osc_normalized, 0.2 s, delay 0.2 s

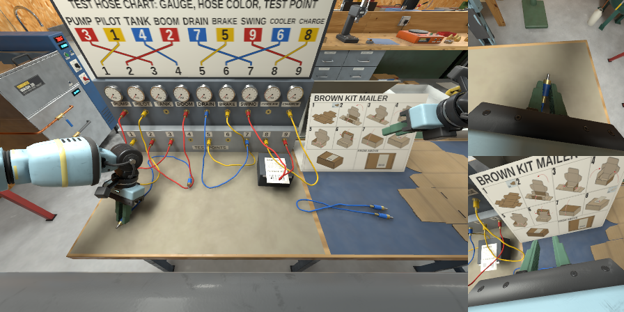R 504 -439 262, 57 0 -82, 0 -100 0, 27. L 365 361 16, -54 20 -82, 35 94 0, 14. Base. Head 0 47. Camera 141 -1 550, 68 0 -73, 0 -100 0

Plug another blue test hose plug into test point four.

[0.000, 0.000, 0.000, 0.000, 0.000, 0.000, 0.52, -0.042, 0.001, 0.044, 0.000, 0.000, 0.000, 1.00, 0.000, 0.000, 0.000, 0.000, 0.000]
